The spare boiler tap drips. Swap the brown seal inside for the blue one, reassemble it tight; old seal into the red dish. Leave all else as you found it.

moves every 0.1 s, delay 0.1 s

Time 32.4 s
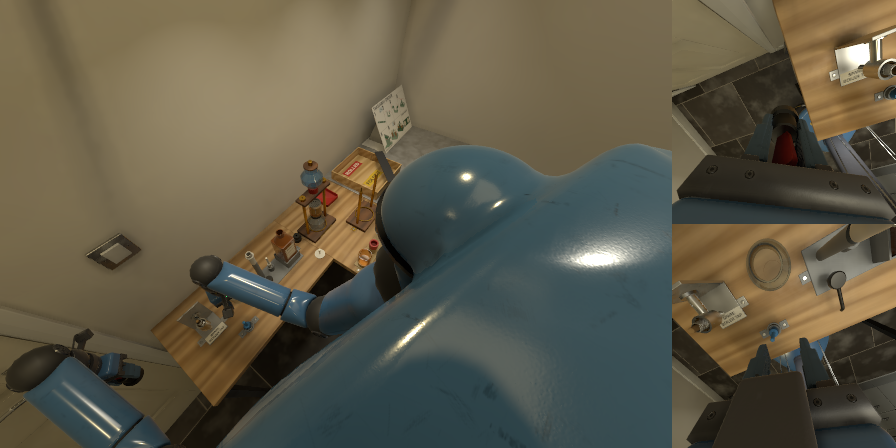C552 R414688312500600500576500565043e487644291 L355686261501600500593499538033e421645220

R451502481500489500500
R452502482500489500500
R456504483500489501500
R468513487500492501500
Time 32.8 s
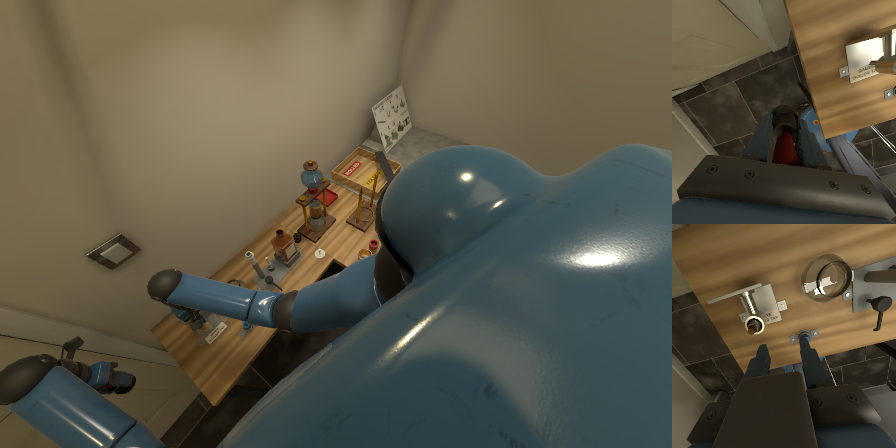C552 R392690304501600500564499577043e468633290 L354686259500600499593500538033e421645220

R481522493500496501500
R492525498
R498523500
R501514501
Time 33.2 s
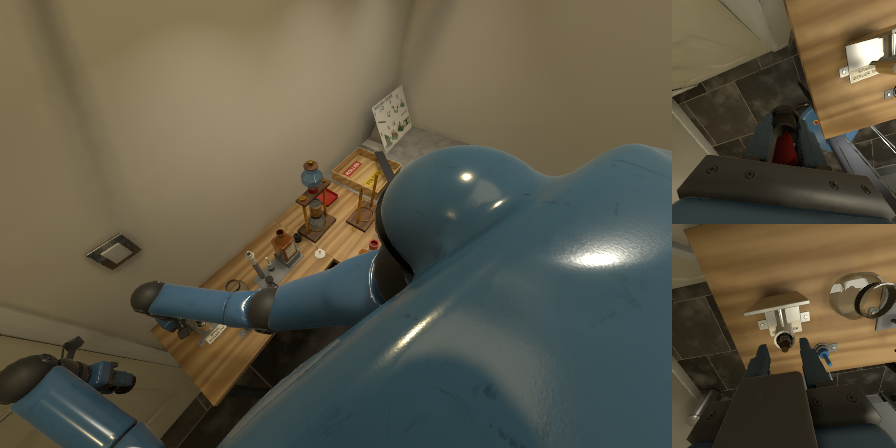C552 R385699301501600500559499581043e463627290 L354686259500600500593500538033e421645220

hold
hold
R500500500
hold
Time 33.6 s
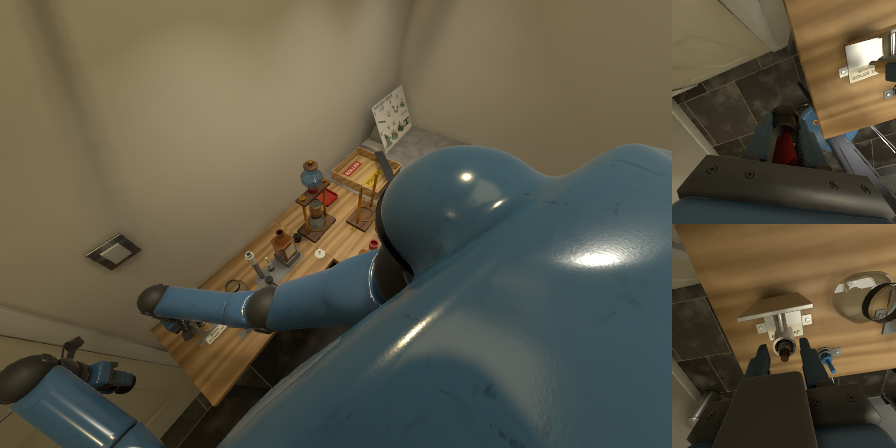C552 R385701301500600500559500580043e462627290 L354686259500600499593500538033e421645220

R500500500500499500460
R501499500500499500460
R501499500500500500460
R500500500500500500460
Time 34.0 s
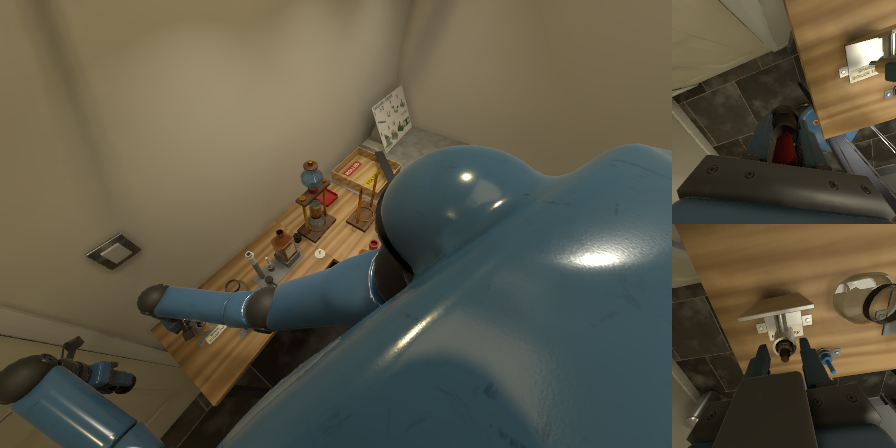C552 R385701301500600500559500581034e463628290 L354686259500600500593500538033e421645220

hold
hold
R500498500
R501488500
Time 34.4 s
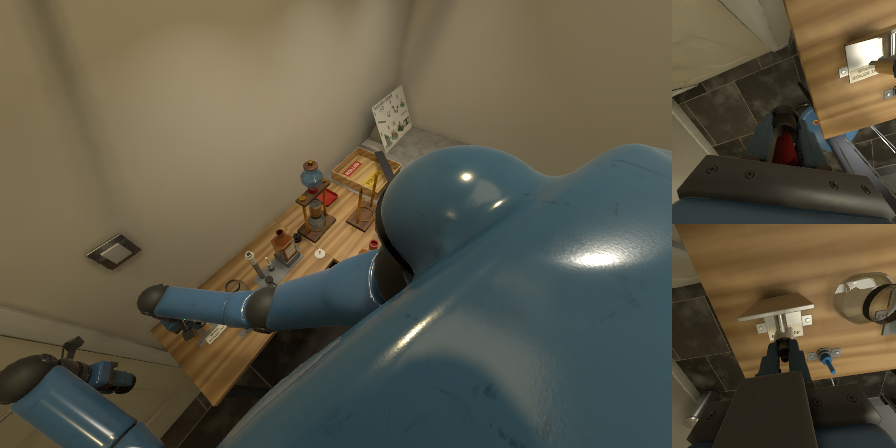C552 R385701301500600500559500581016e462627290 L354686259500600500593500538033e421645220

R501478500
R500473500
R502473499
R508479494
